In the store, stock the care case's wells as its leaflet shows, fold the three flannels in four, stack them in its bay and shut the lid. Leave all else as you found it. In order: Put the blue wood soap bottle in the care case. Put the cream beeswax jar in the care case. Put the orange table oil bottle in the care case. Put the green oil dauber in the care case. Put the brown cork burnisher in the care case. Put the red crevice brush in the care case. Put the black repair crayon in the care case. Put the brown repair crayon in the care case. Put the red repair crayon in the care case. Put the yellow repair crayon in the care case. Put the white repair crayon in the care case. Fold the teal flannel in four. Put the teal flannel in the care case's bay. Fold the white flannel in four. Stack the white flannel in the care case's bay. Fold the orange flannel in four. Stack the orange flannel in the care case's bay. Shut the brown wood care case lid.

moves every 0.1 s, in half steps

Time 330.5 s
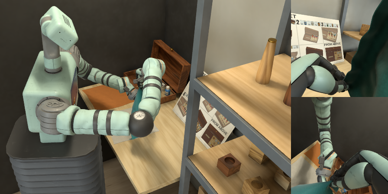C536 R496710564494598516463482591000t510534605i518538604m507544606e497684466 L505760573517557420402500479000t513467605i519459605m503462605e417744649

L485480526
L482478528
L482478528
L487482521
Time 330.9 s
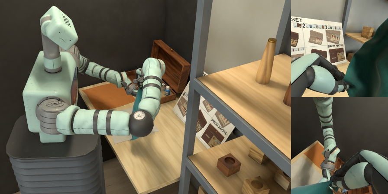C536 R495710564494598516463482591000t510534605i518538604m507544606e497684466 L502756580517557420402500479000t513467605i519459605m503462605e413737655

L492488512
L496492505
hold
hold
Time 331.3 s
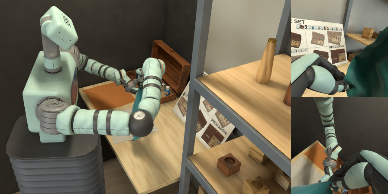C536 R495710564494598516463482591000t510534605i518538604m507544606e497684466 L501754582517557420402500479000t513467605i519459605m503462605e412735657

hold
hold
hold
hold
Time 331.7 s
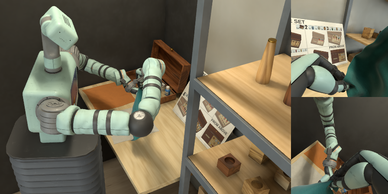C536 R495710564494598516463482591000t510534605i518538604m507544606e497684466 L501754582517557420402500479000t513467605i519459605m503462605e412735657

hold
hold
hold
hold
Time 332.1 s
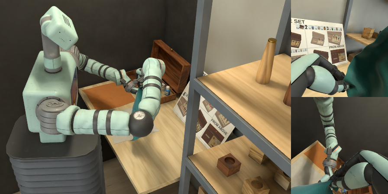C536 R495710564494598516463482591000t510534605i518538604m507544606e497684466 L501754582517557420402500479000t513467605i519459605m503462605e412735657

hold
hold
hold
hold
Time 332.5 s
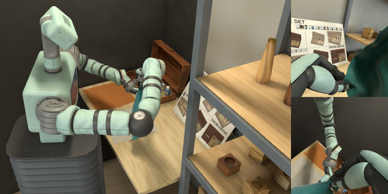C536 R495710564494598516463482591000t510534605i518538604m507544606e497684466 L501754582517557420402500479000t513467605i519459605m503462605e412735657

hold
hold
R506500489498506499500 L498492499504502499500
R515502482498514499500 L500484500511504499500
R521502475496520499500 L502478501515506501500
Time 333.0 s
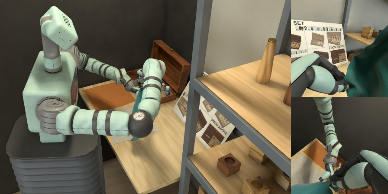C536 R497710563495599516468483593000t510534605i518538604m507544606e496683464 L501753582516560422402501480000t513467605i519459605m503462605e413733658

R525504470496526501500 L502476501516506503500
R527506469496528501500 L501474503518506504500
R527508469494530498500 L501472503520508503500
R527506469494530498500 L501472503521508501500
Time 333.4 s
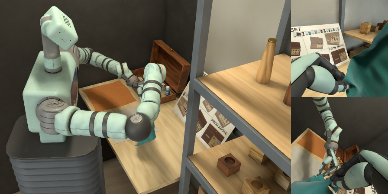C536 R504712556498599513488487598000t510534605i518538604m507544606e495680457 L502749583511570430401501486000t513467605i519459605m503463605e420726662

R528508467496530499500 L502474501521508501500
R527510469496530499500 L501476498520508503500
R527512469496530501500 L501478496520506503500
R527512471496530501500 L504478495519506500500
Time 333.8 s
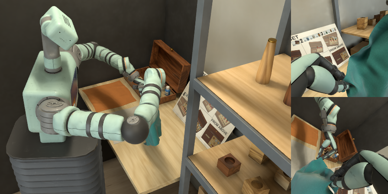C536 R511715550501600510511490599000t510534605i518538604m507545606e493678451 L502744584506581441400501491000t513467605i519459605m503463605e428718664

R524516472496530501500 L504480495519508500500
R524518474496530501500 L503482492519508500500
R524518474496530501500 L503482491521508501500
R523520476496530501500 L503482491521508501500
